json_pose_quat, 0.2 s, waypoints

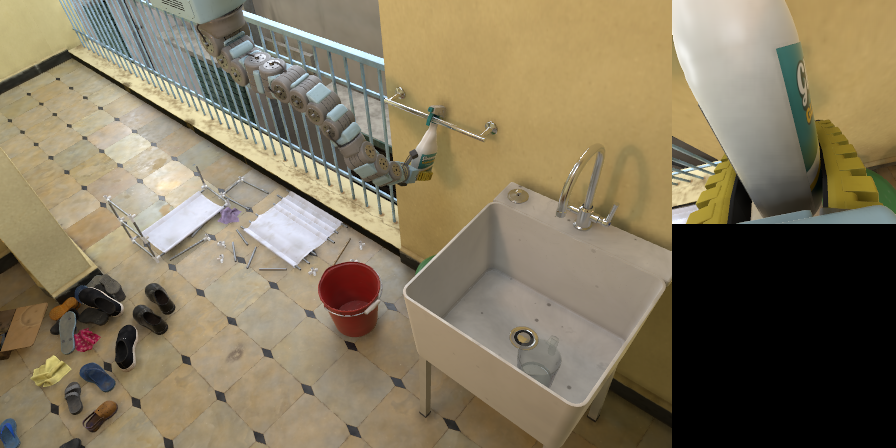R 695 296 820, 0 83 -55, 100 -1 -1, 56. Base. Camera 1664 -873 2145, -56 42 -71, 71 69 -15
{"arm": {"position": [0.695, 0.296, 0.820], "rotation": [0.336, -0.627, -0.619, -0.333], "gripper": 0.056}, "base": [0.000, 0.000, 0.000]}

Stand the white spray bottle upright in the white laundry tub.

{"arm": {"position": [0.697, 0.275, 0.825], "rotation": [0.324, -0.632, -0.623, -0.329], "gripper": 0.046}}
